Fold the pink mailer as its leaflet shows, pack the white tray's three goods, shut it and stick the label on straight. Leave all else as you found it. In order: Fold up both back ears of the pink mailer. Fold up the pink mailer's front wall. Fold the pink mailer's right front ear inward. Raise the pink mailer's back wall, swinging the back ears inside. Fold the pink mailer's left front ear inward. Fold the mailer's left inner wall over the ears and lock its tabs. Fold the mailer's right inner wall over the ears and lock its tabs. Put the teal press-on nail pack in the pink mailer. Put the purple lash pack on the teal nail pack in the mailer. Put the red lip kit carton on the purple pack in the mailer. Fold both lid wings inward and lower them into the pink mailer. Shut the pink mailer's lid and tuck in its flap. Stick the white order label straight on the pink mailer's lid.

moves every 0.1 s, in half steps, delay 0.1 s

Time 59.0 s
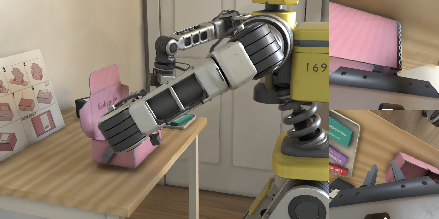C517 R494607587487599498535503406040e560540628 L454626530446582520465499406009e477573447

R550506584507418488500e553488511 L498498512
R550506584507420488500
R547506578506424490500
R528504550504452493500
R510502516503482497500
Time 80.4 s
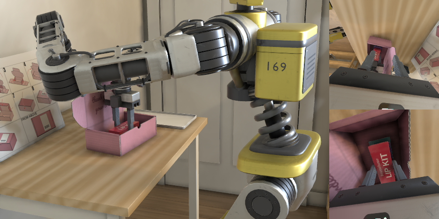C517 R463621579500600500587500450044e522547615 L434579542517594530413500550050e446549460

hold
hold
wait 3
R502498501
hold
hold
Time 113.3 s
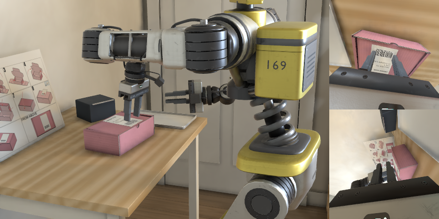C517 R498602608400505506505600497013e596548633 L470609580487599507451500413062e458539508

R500502500500500500540 L459436424502498504500
R500500500500500500540 L456442416502500504500
R500500500500500500537 L454444415502500504500e469460406
L453444413502500504500e478462405
L453446413e484468403
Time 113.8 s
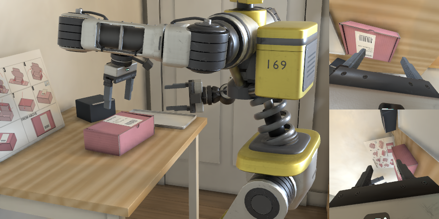C517 R498602608400505506505600497082e596548633 L460592561484598509452501413100e449528487

L458450420500500503500
L474468450
L491488482
hold
hold
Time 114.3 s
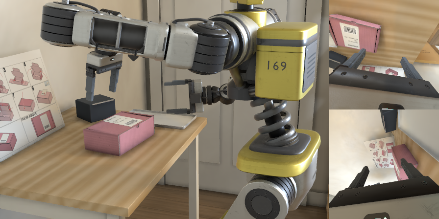C517 R498602608400505506505600497090e596549633 L451581545482598510452500413100e447523468

hold
hold
hold
hold
hold
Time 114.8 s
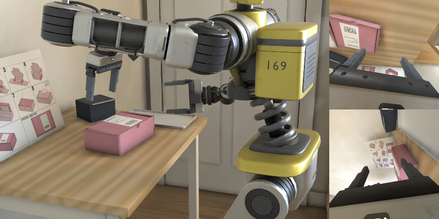C517 R498602608400505506505600497090e596549633 L451582545482598510452500412100e447523469

hold
hold
hold
hold
hold
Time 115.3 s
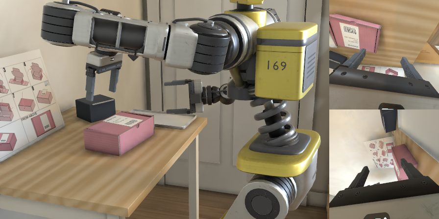C517 R498602608400505506505600497090e596549633 L451582545482598510452500412100e447523469

done
